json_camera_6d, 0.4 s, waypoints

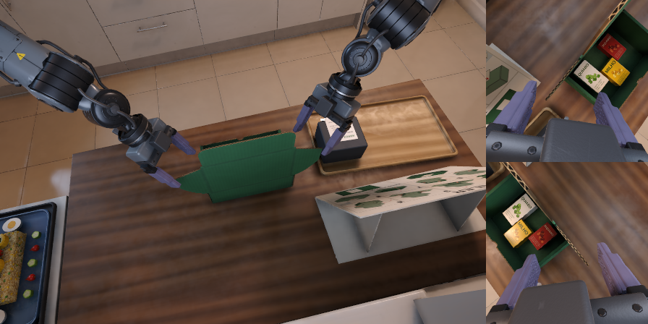R -145 10 680, 54 53 65, -31 84 -44, 80. L 167 -58 693, -31 72 62, -66 -63 40, 80. Base. Camera 1594, -7 -48 -87
{"right": {"position": [-0.145, 0.010, 0.680], "rotation": [0.784, -0.031, -0.620, -0.311, 0.845, -0.435], "gripper": 0.080}, "left": {"position": [0.167, -0.058, 0.693], "rotation": [-0.681, 0.288, -0.673, -0.662, -0.634, 0.399], "gripper": 0.080}, "base": [0.000, 0.000, 0.000]}

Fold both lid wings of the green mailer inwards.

{"right": {"position": [-0.123, 0.029, 0.710], "rotation": [0.783, -0.031, -0.621, -0.313, 0.843, -0.437], "gripper": 0.080}, "left": {"position": [0.153, -0.031, 0.722], "rotation": [-0.680, 0.286, -0.675, -0.664, -0.631, 0.401], "gripper": 0.080}, "base": [0.000, 0.000, 0.000]}
